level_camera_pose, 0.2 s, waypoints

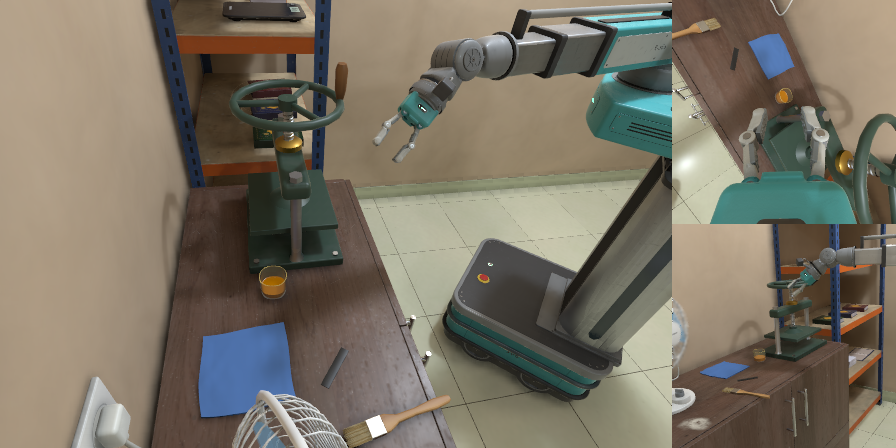R 112 323 589, -57 62 -54, -81 -54 25, 35. Camera 1407, 4 65 76, 100 -6 0
R528581397443562446419446525035

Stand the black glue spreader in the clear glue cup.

R525581383449562440414461534035
